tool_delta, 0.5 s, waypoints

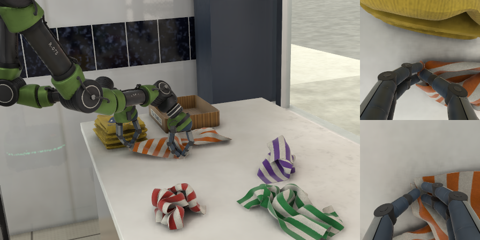R -27 626 1574, 1 100 1, -98 1 21, 0, tips 0 -8 146, 12 11 147, -12 8 147. L -221 600 1628, 5 100 2, 90 -5 44, 0, tips 0 8 145, 12 -4 146, -12 -5 147. Base. Camera 644, -2 30 95, 100 5 0

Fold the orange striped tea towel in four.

R501500503500500500499t500512496i500492498m500491497 L500500500t500476486i500518490m500519490 B500500500
